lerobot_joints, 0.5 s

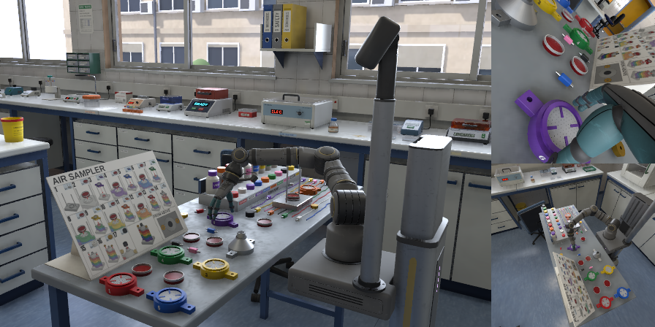R joints -121 -70 -95 86 -38 66 -61, 516 18 33, 0 0 -100, 19 98 0, 81, tips 13 -11 103, 17 88 105, 4 89 105. Torso joints 437. Base. Camera -358 1344 606, 49 -84 -24, -86 -51 1
{"j1.pos": -120.5, "j2.pos": -69.9, "j3.pos": -94.6, "j4.pos": 86.5, "j5.pos": -37.7, "j6.pos": 66.4, "j7.pos": -61.1, "grip.pos": 100, "thumb_x.pos": 12.9, "thumb_y.pos": -10.9, "thumb_z.pos": 103.1, "index_x.pos": 17.4, "index_y.pos": 88.2, "index_z.pos": 104.5, "middle_x.pos": 3.7, "middle_y.pos": 89.2, "middle_z.pos": 105.4, "t1.pos": 437.0, "forward.pos": 0.0, "left.pos": 0.0, "turn_left.pos": 0.0}

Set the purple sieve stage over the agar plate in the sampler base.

{"j1.pos": -120.6, "j2.pos": -70.8, "j3.pos": -95.5, "j4.pos": 87.1, "j5.pos": -38.3, "j6.pos": 65.2, "j7.pos": -61.5, "grip.pos": 100, "thumb_x.pos": 13.1, "thumb_y.pos": -11.0, "thumb_z.pos": 103.5, "index_x.pos": 18.4, "index_y.pos": 89.7, "index_z.pos": 104.3, "middle_x.pos": 3.8, "middle_y.pos": 88.8, "middle_z.pos": 105.4, "t1.pos": 437.0, "forward.pos": 0.0, "left.pos": -0.1, "turn_left.pos": 0.0}
